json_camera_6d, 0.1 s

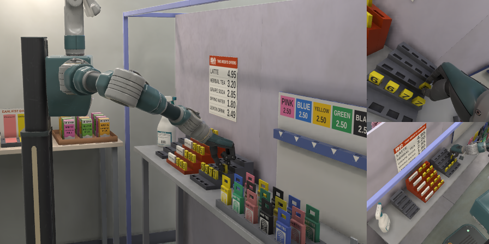R 147 156 1855, 19 96 22, 93 -25 28, 1, tips 15 34 125, 16 56 126, 7 44 74, -10 40 66, -21 39 60. Base. Camera 519, 0 -99 -16
{"arm": {"position": [0.147, 0.156, 1.855], "rotation": [-0.327, -0.153, 0.933, 0.926, -0.251, 0.283], "gripper": 0.001, "thumb": [0.015, 0.034, 0.125], "index": [0.016, 0.056, 0.126], "middle": [0.007, 0.044, 0.074], "ring": [-0.010, 0.040, 0.066], "little": [-0.021, 0.039, 0.060]}, "base": [0.000, 0.000, 0.000]}

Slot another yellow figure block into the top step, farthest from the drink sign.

{"arm": {"position": [0.147, 0.154, 1.854], "rotation": [-0.326, -0.153, 0.933, 0.926, -0.250, 0.283], "gripper": 0.000, "thumb": [0.016, 0.045, 0.121], "index": [0.018, 0.046, 0.122], "middle": [0.007, 0.044, 0.071], "ring": [-0.010, 0.040, 0.063], "little": [-0.021, 0.039, 0.057]}, "base": [0.000, 0.000, 0.000]}
